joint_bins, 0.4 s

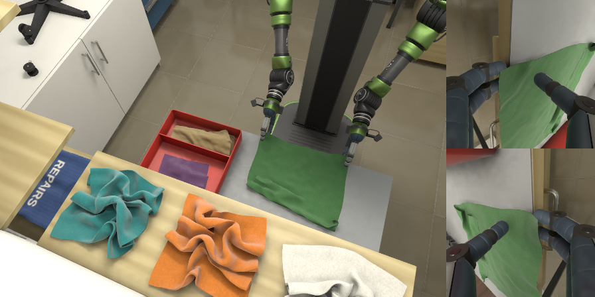R joints -22 -22 73 -140 -36 -30, 401 -169 22, 64 0 -76, -76 0 -64, 30, tips 0 -23 146, 12 23 147, -12 23 147. L joints -28 -22 72 -132 -39 -35, 399 158 20, 65 0 -76, 76 0 65, 33, tips 0 25 145, 12 -26 146, -12 -25 146. Torso joints 814. Base. Camera 1068 25 1183, -42 -25 -88, -38 92 -8

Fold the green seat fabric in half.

129 126 136 139 138 116 41 128 130 127 128 126 127 128 126 127 130 126 136 139 138 116 41 128 124 128 128 132 128 128 132 128 128 128 128 128
